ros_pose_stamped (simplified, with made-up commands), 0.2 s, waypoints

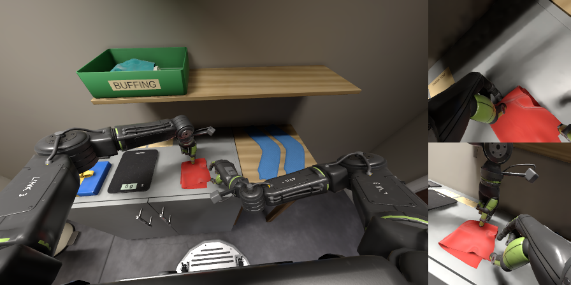R 397 -21 854, 30 42 -86, 93 9 37, 17, tips 15 25 124, 15 69 125, 6 43 74, -10 40 66, -21 39 60. L 490 61 821, -45 0 -89, -89 -1 45, 0, tips 15 -40 122, 17 -55 123, 7 -45 63, -11 -43 56, -22 -42 51. Base. Camera 102 -7 1380, 66 -5 -75, -8 -100 0
right_pose: {position: {x: 0.3970, y: -0.0208, z: 0.8536}, orientation: {x: -0.619, y: -0.738, z: -0.267, w: 0.021}}
right_gripper: {position: 0.0166}
right_thumb: {thumb_x: 0.0152, thumb_y: 0.0249, thumb_z: 0.1245}
right_index: {index_x: 0.0150, index_y: 0.0695, index_z: 0.1254}
right_middle: {middle_x: 0.0065, middle_y: 0.0435, middle_z: 0.0741}
right_ring: {ring_x: -0.0099, ring_y: 0.0401, ring_z: 0.0663}
right_little: {little_x: -0.0213, little_y: 0.0388, little_z: 0.0596}
left_pose: {position: {x: 0.4903, y: 0.0608, z: 0.8213}, orientation: {x: 0.691, y: -0.685, z: -0.167, w: 0.162}}
left_gripper: {position: 0.0000}
left_thumb: {thumb_x: 0.0152, thumb_y: -0.0404, thumb_z: 0.1222}
left_index: {index_x: 0.0170, index_y: -0.0554, index_z: 0.1233}
left_middle: {middle_x: 0.0067, middle_y: -0.0452, middle_z: 0.0631}
left_ring: {ring_x: -0.0106, ring_y: -0.0431, ring_z: 0.0557}
left_little: {little_x: -0.0224, little_y: -0.0417, little_z: 0.0506}
base: {forward: 0.0000, left: 0.0000, turn_left: 0.000}

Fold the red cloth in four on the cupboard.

right_pose: {position: {x: 0.3983, y: -0.0344, z: 0.8618}, orientation: {x: -0.618, y: -0.739, z: -0.266, w: 0.021}}
right_gripper: {position: 0.0170}
right_thumb: {thumb_x: 0.0150, thumb_y: 0.0246, thumb_z: 0.1245}
right_index: {index_x: 0.0149, index_y: 0.0691, index_z: 0.1254}
right_middle: {middle_x: 0.0064, middle_y: 0.0435, middle_z: 0.0742}
right_ring: {ring_x: -0.0099, ring_y: 0.0399, ring_z: 0.0657}
right_little: {little_x: -0.0207, little_y: 0.0390, little_z: 0.0593}
left_pose: {position: {x: 0.4908, y: 0.0607, z: 0.8215}, orientation: {x: 0.689, y: -0.686, z: -0.168, w: 0.162}}
left_gripper: {position: 0.0001}
left_thumb: {thumb_x: 0.0162, thumb_y: -0.0446, thumb_z: 0.1206}
left_index: {index_x: 0.0177, index_y: -0.0505, index_z: 0.1215}
left_middle: {middle_x: 0.0067, middle_y: -0.0450, middle_z: 0.0632}
left_ring: {ring_x: -0.0108, ring_y: -0.0432, ring_z: 0.0554}
left_little: {little_x: -0.0221, little_y: -0.0417, little_z: 0.0507}
base: {forward: 0.0000, left: 0.0001, turn_left: 0.000}
